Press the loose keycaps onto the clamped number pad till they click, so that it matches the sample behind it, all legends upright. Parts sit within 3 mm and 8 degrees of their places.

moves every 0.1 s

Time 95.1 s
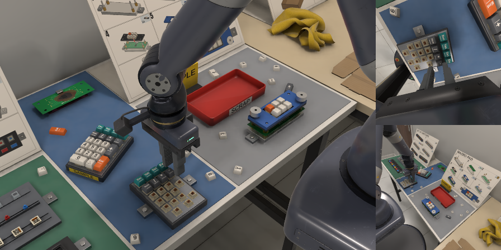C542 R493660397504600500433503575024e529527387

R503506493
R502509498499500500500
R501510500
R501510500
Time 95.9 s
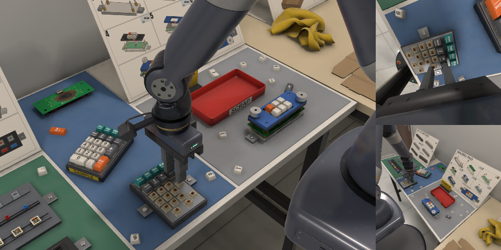C542 R494662395502600498433503575027e528528387

R502494503499499500500
R505492507500498500500
R511486516500495499500
R518480526501491499500
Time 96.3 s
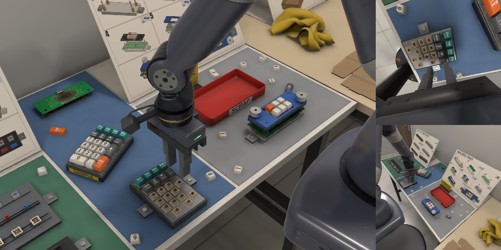C542 R496658398502600498431503572029e532525389

R526479538501487499500
R531481546501485499500
R533488548502484499500
R534494549503483500500
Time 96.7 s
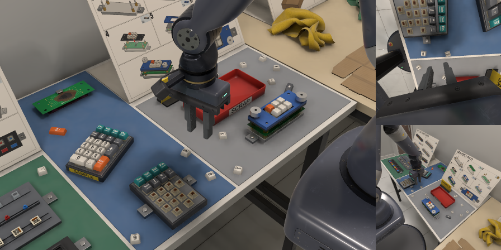C542 R508651416503600500417503556029e544520396

R534497551502483500500
R534499551502483499500
R535500551503483499500
R534500550503483500500
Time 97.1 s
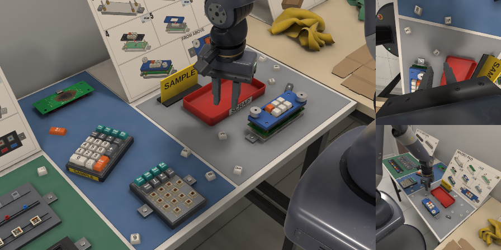C542 R523650438503600504406501533029e552519406

R533500550503482500500
R534500551503482500500
R533500549503483500500
R533501550503483500500
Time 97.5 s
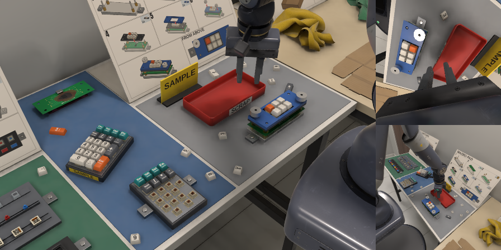C542 R537650460501600508400500507029e560521416

R533504549502483500500
R531508545502485500500
R527517540502487500500
R521524532502489500500
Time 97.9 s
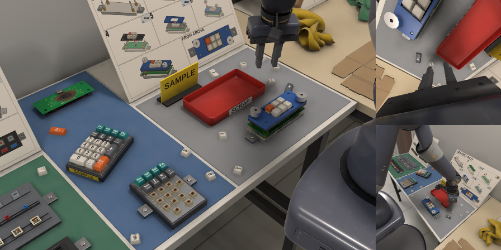C542 R551654479498599510401500484029e567526428

R514525521502492500500
R509521512501495500500
R504513506
R501506502
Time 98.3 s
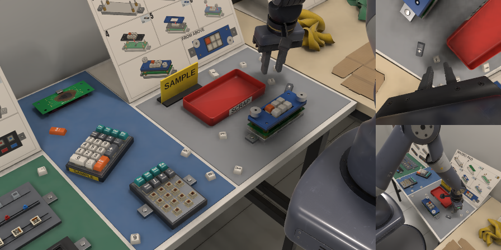C542 R555663486497599511403500476029e568533436

R500502499
hold
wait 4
R500500499
hold
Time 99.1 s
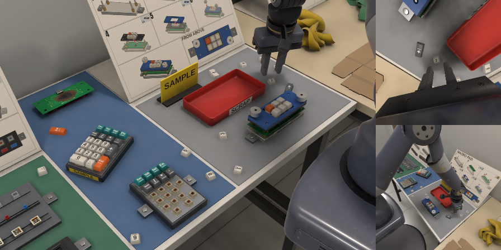C542 R555664486497599511403500476029e568534437

hold
hold
R500499499
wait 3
R501504499501501500497
R502508499501502500500
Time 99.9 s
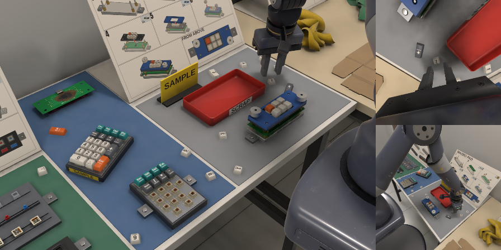C542 R555665486497599512403500477026e568534437

R501510499
R501509500500501500497
R501507500
R501503500500500500497
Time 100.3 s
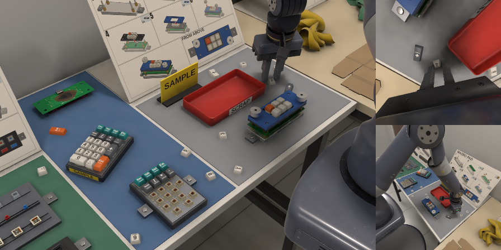C542 R555668486497599512402500479020e567536439

R500501499
R500500499500500500497
hold
R501500499500500500497
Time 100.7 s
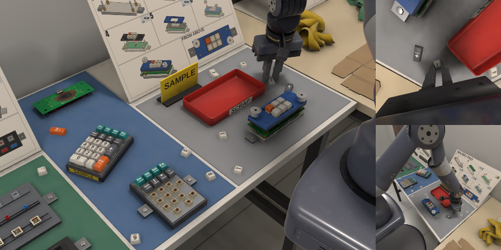C542 R555669486498599512402500478015e567537439

hold
R500500499500500500496
R500500500
R500499500500500500496
R501497500
R500493499
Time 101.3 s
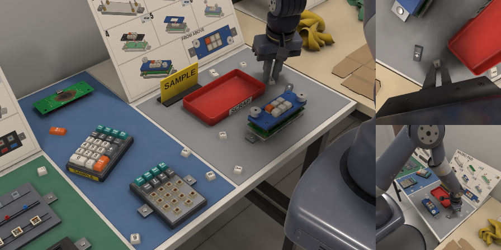C542 R555668486498599512402500478015e567536439

R499486497500499501500
R497479495500495501500
R491476488500487500500
R483477478500478500500
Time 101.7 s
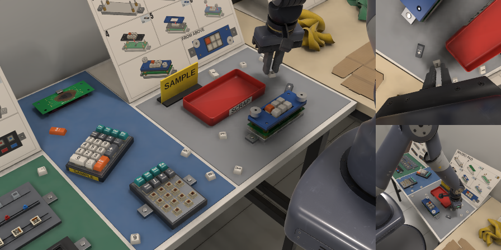C542 R553660483496599512405500469015e568531433

R476485469500469500500
R472492463500463500500
R470497459500460500500
R469499457500458500500
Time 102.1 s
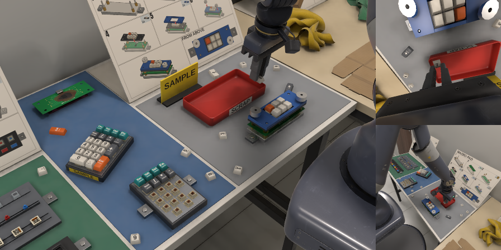C542 R541656468491599509434501425015e563525424

R470500457499458500500
R470499456499457500500
R472499457499458501500
R471499457499457501500
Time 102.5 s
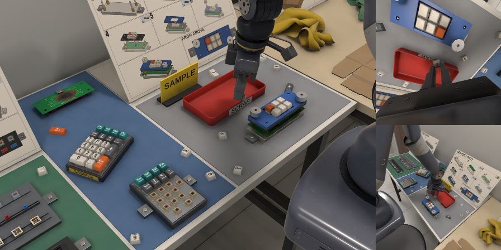C542 R528656449488599501492500400015e556523417

R472500458500459501500
R473500457500458500500
R473500457500458500500
R473499458499458500500
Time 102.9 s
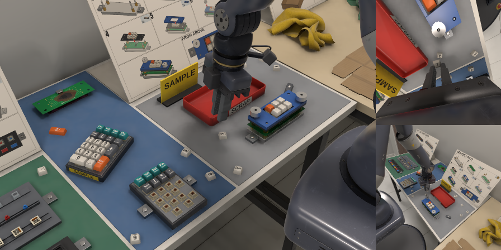C542 R515656430490599495553501415015e548522408

R474499458499458500500
R475500459499458501500
R475500459499458501500
R475500459499458500500
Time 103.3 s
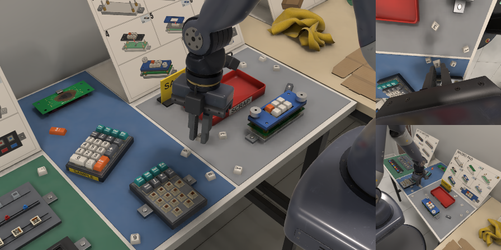C542 R504656412495599489593500463015e540523399

R475499460500458500500
R475500462500458500500
R476500463499459500500
R477500464499460500500
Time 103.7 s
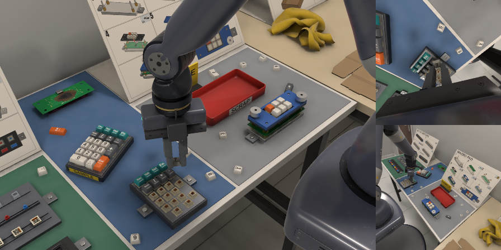C542 R493656395504599489597500526015e532525389

R481499470499467501500
R484499476499474501500
R490501485500482500500
R494503491500489500500
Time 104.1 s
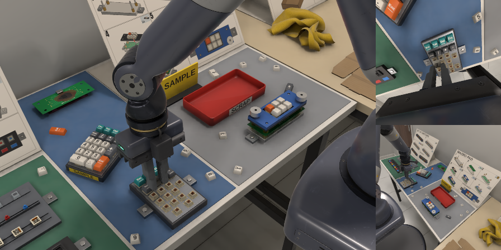C542 R485656384508599491578500563015e527528382

R497504496
R500506499500499501500
R501505500
R501503501
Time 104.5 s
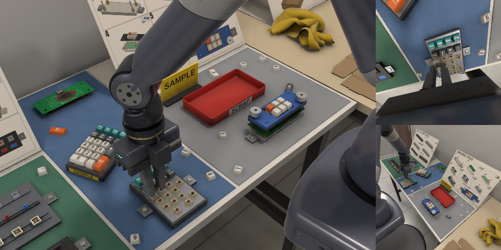C542 R484659383507599491575500566015e525530382

R501501501
hold
hold
R501499500
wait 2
R501499501
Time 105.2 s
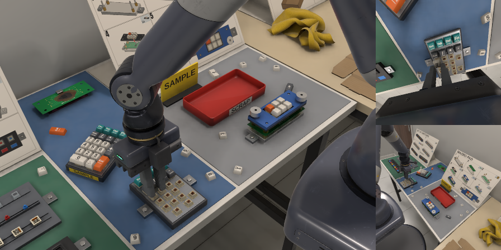C542 R484659383507599491575500566015e525530382

R502499501
hold
hold
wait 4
R501503500500499500500
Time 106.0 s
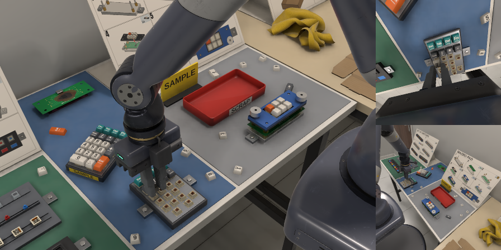C542 R485659383507599491575500566015e525530382

R501506500
R500505500500499500500
R501504500
R501503500
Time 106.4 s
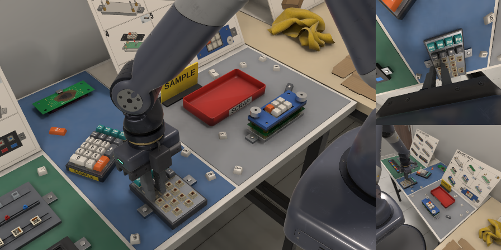C542 R485662383508599491574500567015e524531382

R502502501
R501501501
hold
hold
R501500500500500500510
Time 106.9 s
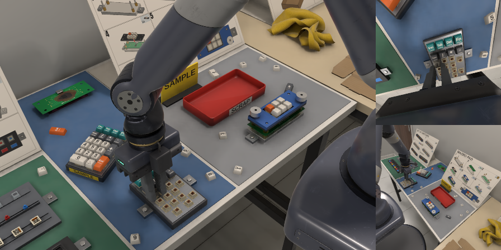C542 R485662383508599491574500567015e523532382

hold
hold
R501499501
R500496501501500502500
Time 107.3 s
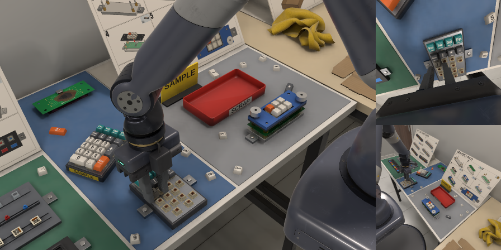C542 R485662383508599491574500567025e523532382

R500492500502500505500
R496492498504500507500
R488496497504500507500
R487502498503500505500
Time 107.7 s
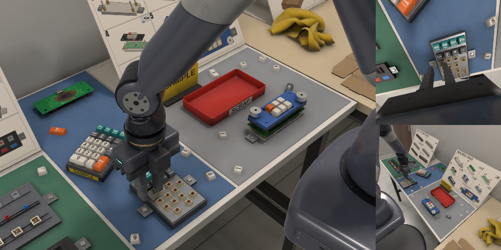C542 R481660382499600497574503567025e526529380

R493507499
R499509500
R501508501
R501509501
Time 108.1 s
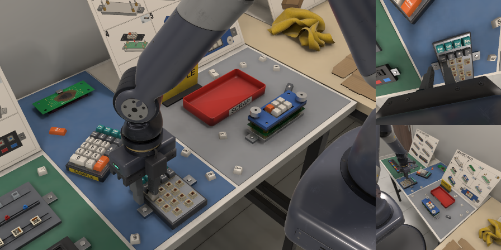C542 R480662382498600498574503567025e524531379

hold
hold
R501509501500500501500
R501505501500500501504
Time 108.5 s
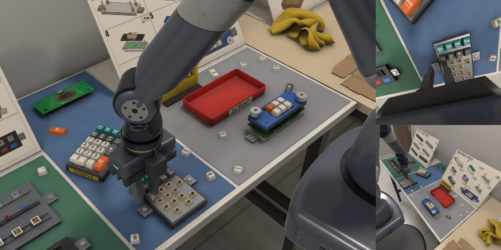C542 R480662382498600499574503567024e524531379

R501499501
R503495501
R507493503499501500500
R515492508499503499500
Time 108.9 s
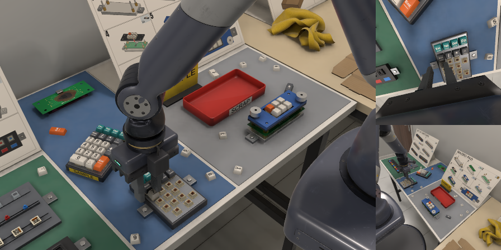C542 R482660383498600498575503566028e525529379

R527491515498506498500
R539491521497509497500
R548493525497511496500
R548498525497511496500
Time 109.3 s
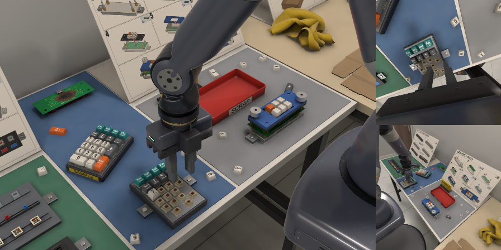C542 R499657392502600493584502555028e533524385

R544503523497510496500
R535509519497508497500
R523513512498505498500
R514513507499503498500
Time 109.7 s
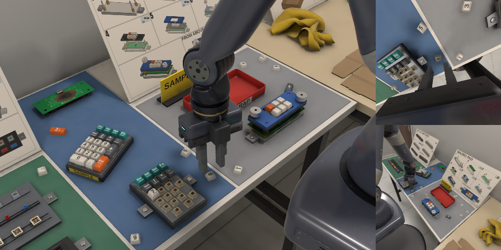C542 R512661399505599489589501545028e536524394

R506508502
hold
R500501500
hold
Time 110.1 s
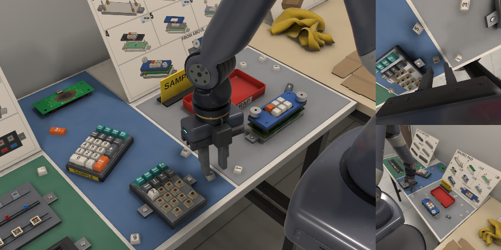C542 R513663399506599489589500545028e534525395

hold
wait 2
R501504500500500500497
R500509500
R499511500500500500497
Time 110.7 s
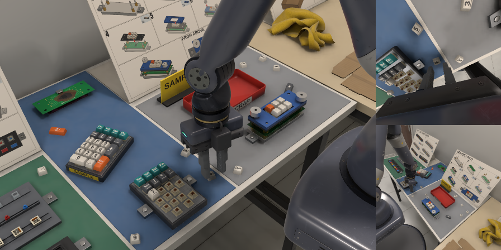C542 R512666399506599489589500545022e533527396

R500510500
R501508500500500500497
R501504500
R501501500500500501497
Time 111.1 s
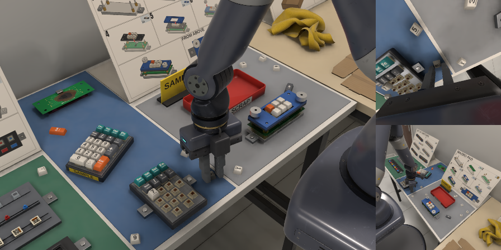C542 R512669399506599489589500545016e530529397

R501500500
R501500500500500500497
hold
hold
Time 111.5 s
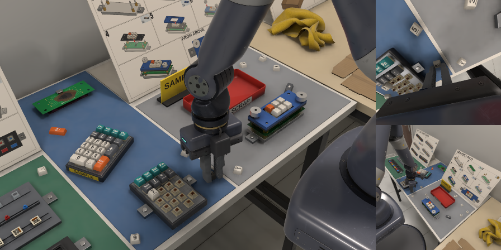C542 R512669399505599489589500545015e529529397

R500497500500500500496
R500494500
R500487499500501500505
R499480498500504500500
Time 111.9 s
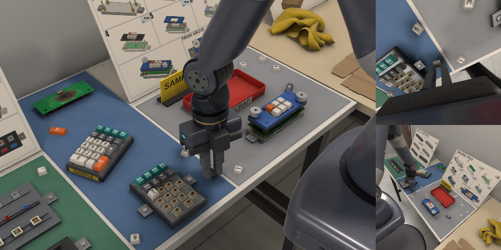C542 R512665399505599489590500544015e532527396

R493476496500512500500
R486476492500520500500
R479483489500529500500
R474491487500536500500
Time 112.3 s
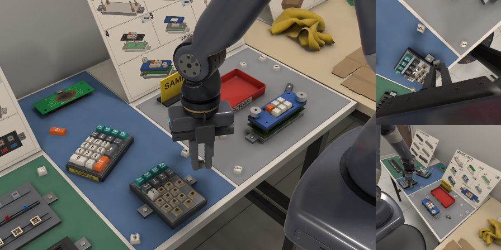C542 R505656395501599488600500510015e538522391

R471497486500539500500
R472499486500539501500
R473500488500539501500
R474499489500538501500
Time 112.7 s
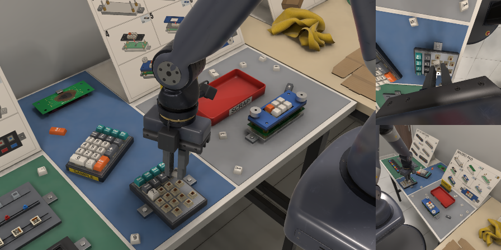C542 R492656389494599490588500453015e534523386

R478499490500532500500
R483500493500525500500
R489501496500517500500
R495503497500509501500
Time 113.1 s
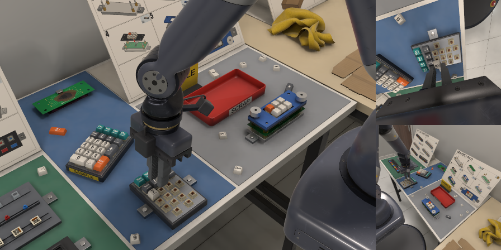C542 R485656386491599492568500427015e531525383

R498505499500504501500
R500506500
R501504501
R501502501
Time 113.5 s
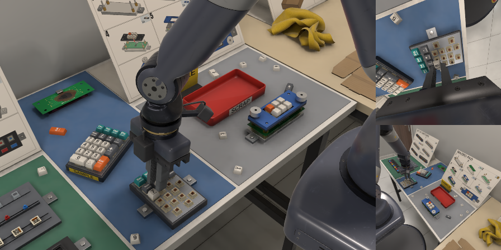C542 R485659386491599492567500426015e530526383

hold
R501500500
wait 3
R501502501500501500500
R502504501
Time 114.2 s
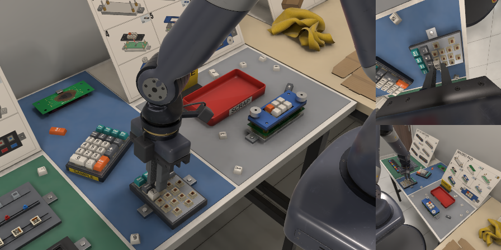C542 R485659386491599492566500425015e529527384

R501505501
R501504500
R501503500
R501502500
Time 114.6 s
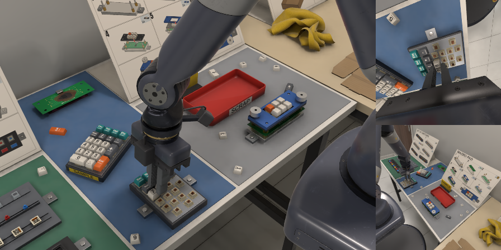C542 R485661386491599492566500425015e528528384

hold
hold
R501500500499500500510
hold
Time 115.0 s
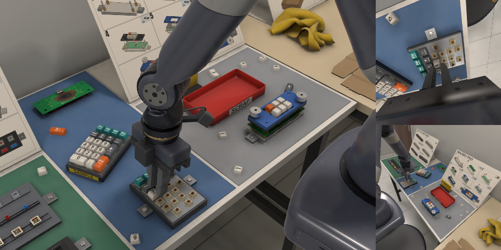C542 R485662386491599492566500425020e527528384

R501500501500500500500
hold
hold
R501497500501500497500
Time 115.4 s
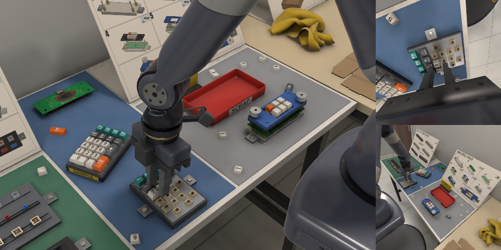C542 R485661386492599492566500425025e527528384

R503493500503500494500
R509494497504500493500
R515499495504500493500
R512505497502500495500
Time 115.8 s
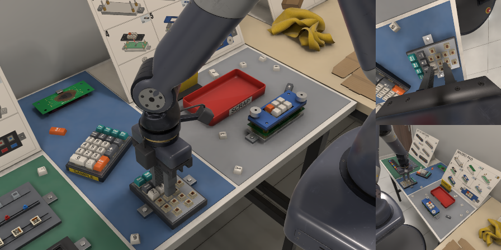C542 R489660385502600497566497425025e528527381

R505508499
R502509500
R501510500
R501510500
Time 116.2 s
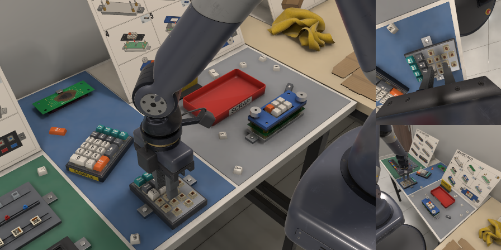C542 R489662385502600498566497425024e526529381

hold
hold
R501503500499500499504
R502496500
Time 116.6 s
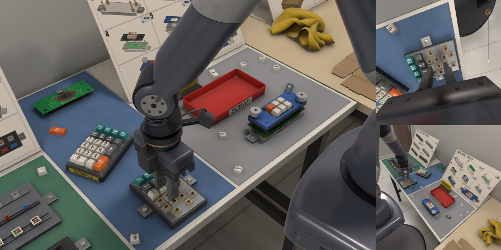C542 R490662385502600498566497425028e527529381

R502494504
R505493508499501500500
R512491518499504501500
R519488530500506501500
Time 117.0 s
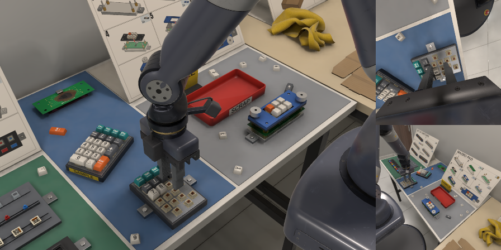C542 R493658391501600497563497422028e530526383

R526489542500507501500
R530493550499509501500
R533497554499510502500
R534499555500510502500
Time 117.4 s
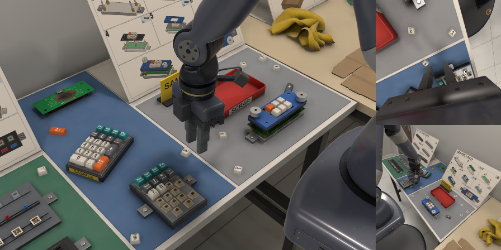C542 R506656412498600495552497415028e539522396

R533500554500510501500
R534500555500511501500
R533500554501510502500
R533500555501510502500
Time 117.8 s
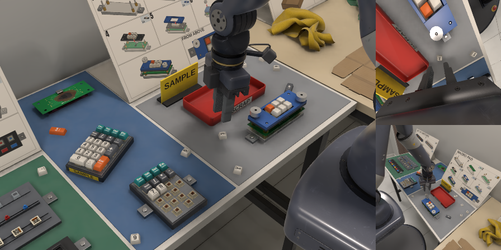C542 R520656436495600496538498408028e548522409

R533500554500510501500
R534500555500510501500
R533500555501510501500
R532500555501510501500
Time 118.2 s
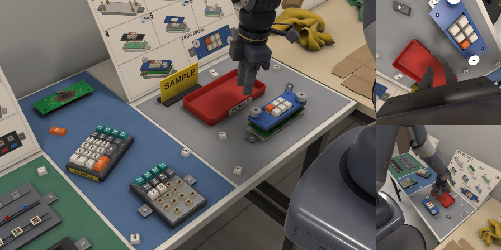C542 R535656460492600496524498403028e558525422

R532500555501510501500
R534500555501511501500
R533500554501511501500
R531501552501510501500
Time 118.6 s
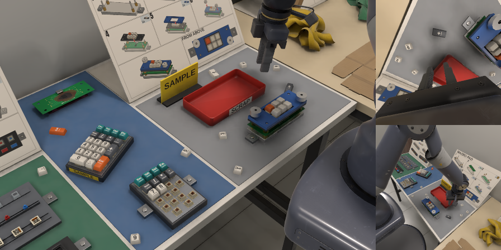C542 R549656483489599498508499400028e568530433

R527505546501508501500
R523510538501507501500
R516514526501505501500
R509515515501503501500
